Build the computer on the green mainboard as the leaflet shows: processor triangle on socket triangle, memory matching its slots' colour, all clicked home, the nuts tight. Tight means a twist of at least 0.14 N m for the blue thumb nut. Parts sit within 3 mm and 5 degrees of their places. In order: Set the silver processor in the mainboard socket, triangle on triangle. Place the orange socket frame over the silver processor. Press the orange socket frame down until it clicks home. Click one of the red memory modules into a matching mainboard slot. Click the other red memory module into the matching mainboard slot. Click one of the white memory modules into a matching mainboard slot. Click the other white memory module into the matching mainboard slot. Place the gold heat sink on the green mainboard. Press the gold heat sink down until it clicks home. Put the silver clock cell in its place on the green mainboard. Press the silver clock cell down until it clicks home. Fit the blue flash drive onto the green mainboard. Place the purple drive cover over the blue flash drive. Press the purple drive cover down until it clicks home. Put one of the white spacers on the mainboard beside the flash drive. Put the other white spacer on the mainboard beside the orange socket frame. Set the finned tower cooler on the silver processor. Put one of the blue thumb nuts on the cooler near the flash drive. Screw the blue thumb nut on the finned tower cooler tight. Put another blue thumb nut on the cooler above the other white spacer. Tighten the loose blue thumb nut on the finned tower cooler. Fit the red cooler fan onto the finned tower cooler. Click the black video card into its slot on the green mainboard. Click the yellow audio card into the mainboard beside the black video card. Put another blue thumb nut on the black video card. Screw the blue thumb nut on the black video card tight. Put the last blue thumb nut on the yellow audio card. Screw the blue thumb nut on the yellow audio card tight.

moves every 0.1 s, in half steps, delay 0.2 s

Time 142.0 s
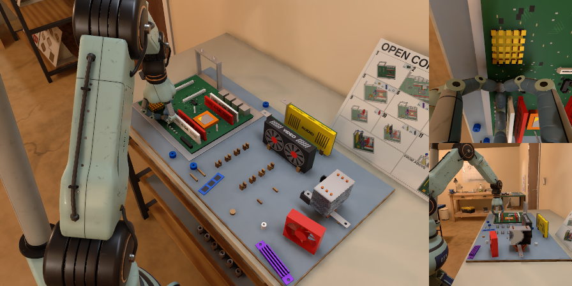C546 R454676453500600501599500514016t500484632i513507632m487508632e456563382

hold
R500498500
R500496500
R500494500i501501500m499501500
R500490500
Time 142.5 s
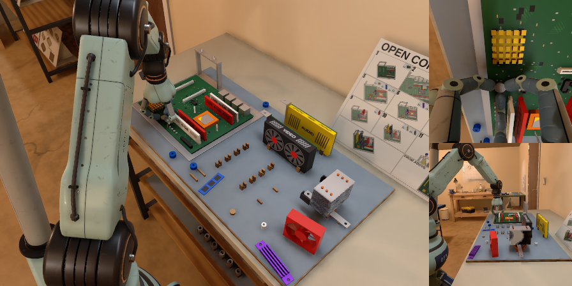C546 R454676453500600500599500514019t500481632i515508632m485509632e456563382

R500490500
Ri501501501
hold
Rt500500501
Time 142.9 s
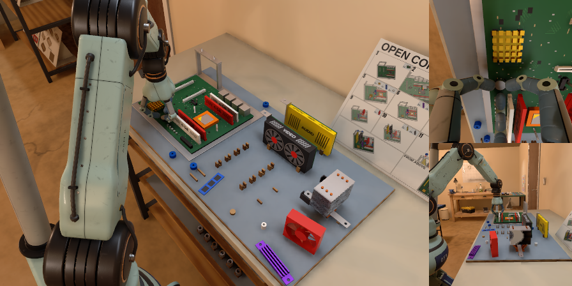C546 R454674453500600500599500515020t500481632i515509632m484509632e456563381

hold
Rt500505500i496497500m504498500
Rt500505500
Rt500505500i495497500m504497501
R499500498t500504500i495498500m504497500
Rt500504500i495498500m504497500
